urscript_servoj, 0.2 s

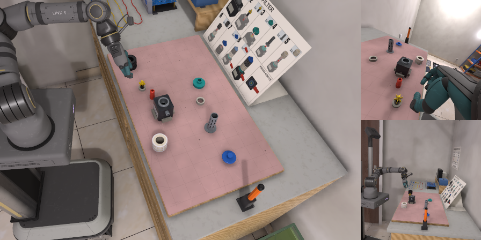R joints 70 -74 76 113 35 72 93, 402 147 120, 38 1 -92, 5 -100 1, 13, tips 14 21 90, 14 58 91, 5 37 62. Torso joints 504. Camera 420 -524 856, 14 53 -84, 99 -12 9
servoj([1.2166, -1.2986, 1.3334, 1.9656, 0.6025, 1.2619, 1.6305])
rq_move(214)
set_thumb([0.014, 0.021, 0.090])
set_index([0.014, 0.058, 0.091])
set_middle([0.005, 0.037, 0.062])
set_torso([0.504])

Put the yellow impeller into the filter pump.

servoj([1.2433, -1.2383, 1.4636, 1.9394, 0.5683, 1.2098, 1.7082])
set_index([0.013, 0.058, 0.092])
